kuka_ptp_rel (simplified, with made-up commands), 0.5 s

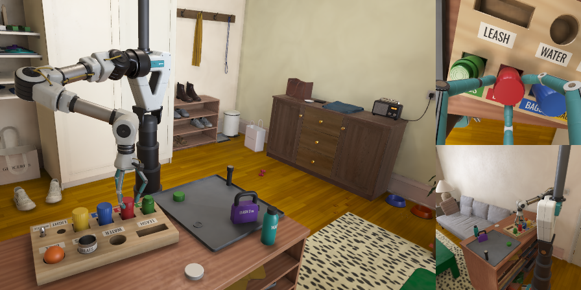R joints 44 84 -67 124 72 -74 164, 395 -431 103, -1 0 -100, -52 -85 0, 49, tips 0 -30 199, 27 16 199, -28 17 199. Torso joints 441. Base. Camera 1262 -1061 738, -56 75 -35, 78 62 8

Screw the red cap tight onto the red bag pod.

PTP_REL {A1 -0.08, A2 0.69, A3 0.54, A4 0.81, A5 0.39, A6 0.01, A7 -44.46}
GRIP(55.5)
SET_thumb({thumb_x 0.0, thumb_y -3.0, thumb_z 0.1})
SET_index({index_x 2.8, index_y 2.0, index_z 0.1})
SET_middle({middle_x -2.7, middle_y 1.7, middle_z -0.4})
